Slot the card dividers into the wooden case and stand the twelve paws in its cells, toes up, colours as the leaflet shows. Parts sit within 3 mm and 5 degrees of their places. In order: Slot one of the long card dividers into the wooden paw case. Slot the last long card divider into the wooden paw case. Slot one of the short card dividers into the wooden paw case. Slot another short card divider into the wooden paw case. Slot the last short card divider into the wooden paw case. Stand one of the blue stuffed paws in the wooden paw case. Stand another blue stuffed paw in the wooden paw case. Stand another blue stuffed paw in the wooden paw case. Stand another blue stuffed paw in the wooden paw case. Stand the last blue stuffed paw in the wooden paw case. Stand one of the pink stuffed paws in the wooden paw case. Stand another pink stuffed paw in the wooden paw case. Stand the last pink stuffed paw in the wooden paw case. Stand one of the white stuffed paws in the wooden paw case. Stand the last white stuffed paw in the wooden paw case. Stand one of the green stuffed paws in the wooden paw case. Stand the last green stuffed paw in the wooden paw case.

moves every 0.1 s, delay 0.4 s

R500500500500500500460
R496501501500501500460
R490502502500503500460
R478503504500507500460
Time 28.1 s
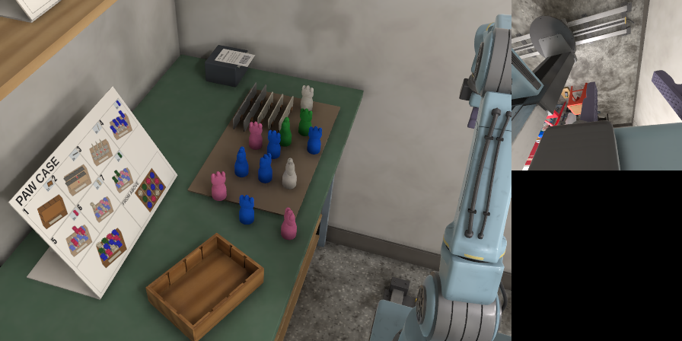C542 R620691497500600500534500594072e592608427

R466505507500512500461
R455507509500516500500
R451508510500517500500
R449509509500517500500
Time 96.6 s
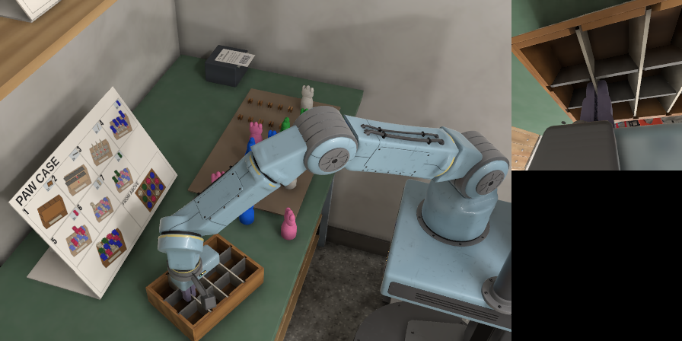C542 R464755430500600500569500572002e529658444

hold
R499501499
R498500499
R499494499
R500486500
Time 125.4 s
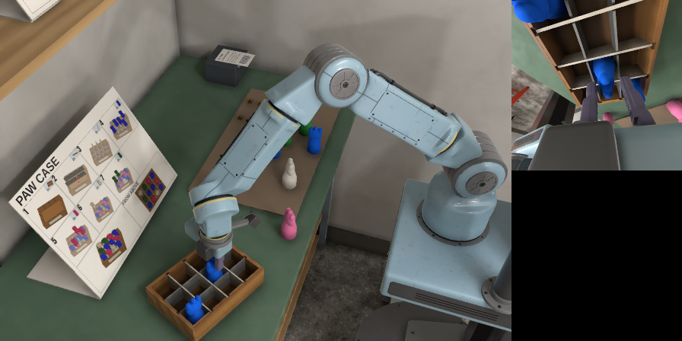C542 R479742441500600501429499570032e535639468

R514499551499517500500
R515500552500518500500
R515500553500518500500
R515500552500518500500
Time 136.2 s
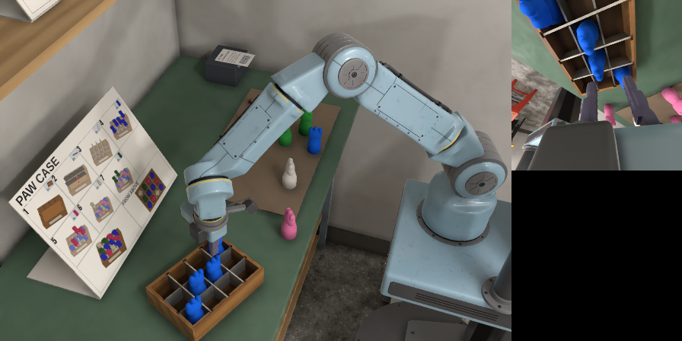C542 R478733446499600501436499577035e538635470

R527500548500510500500
R527500549500511500500
R527500548500511499500
R526500548500510499500
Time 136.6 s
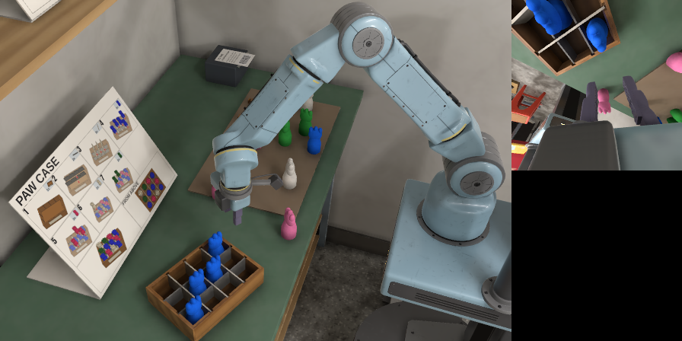C542 R490732466499600501450499587035e547626481

R526500549500510500500
R526500547500511500500
R527501547500511500500
R527500548500510500500
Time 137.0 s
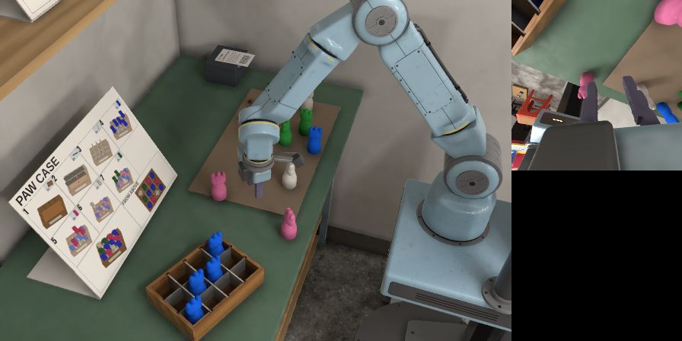C542 R503733487500600500465500594035e555620491

R527499548500510500500
R526500548500511499500
R527500549500511499500
R527500548500511500500
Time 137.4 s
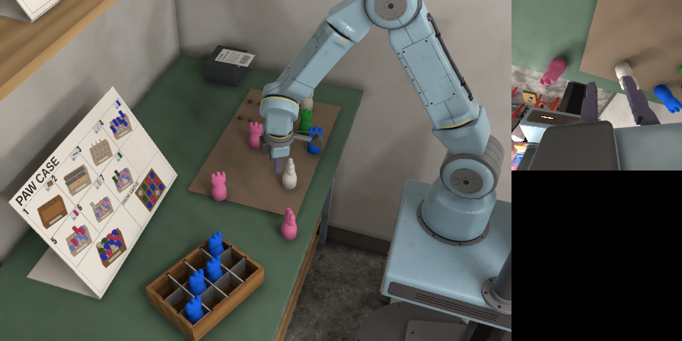C542 R515733508499600500480500598035e563617500

R527500548500511500500
R526500547500510500500
R525501545500510500500
R521503539500509500500
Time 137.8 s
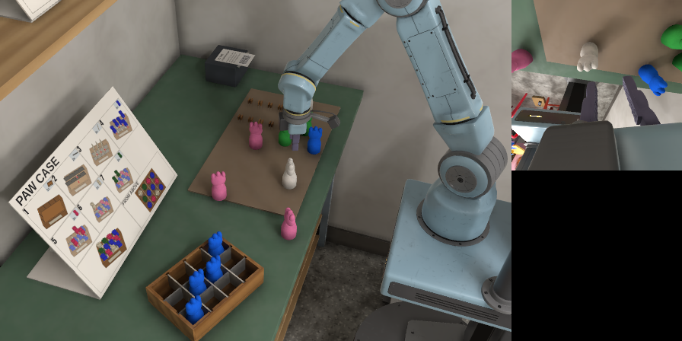C542 R526733526500600500494500600035e571616509

R515506528500506500500
R509511515
R503510504501501500500
hold
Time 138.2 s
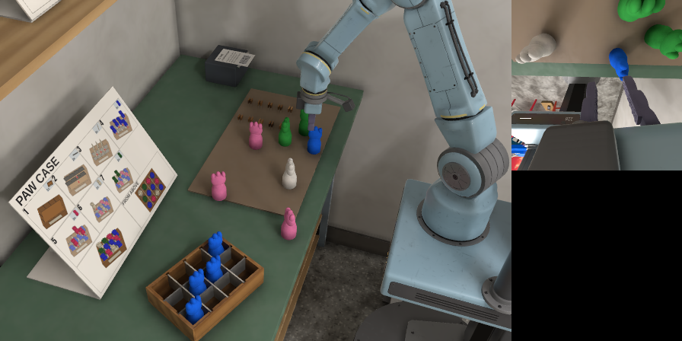C542 R539733549500600500512500599035e578616518

R500501500
hold
hold
R499504499
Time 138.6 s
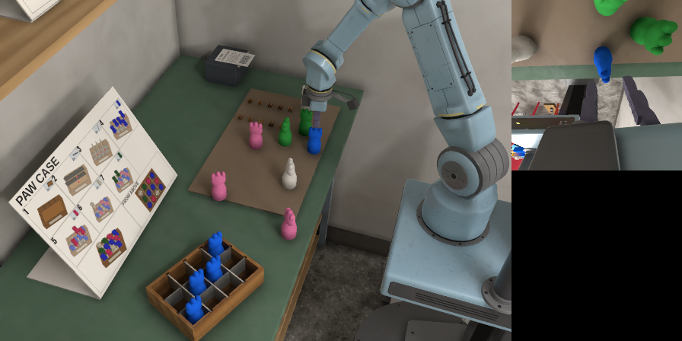C542 R542737554500600500516500599035e579619524

R499510499
R499517500
R500522500499500499500
R500523500
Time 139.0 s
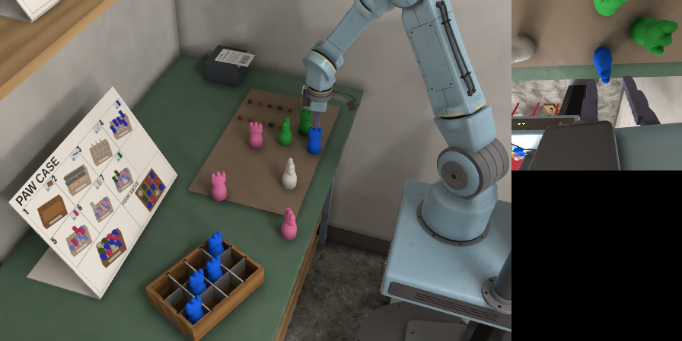C542 R542737554500600500517500599035e579619524

R500519501
R500510502
R500505502
hold
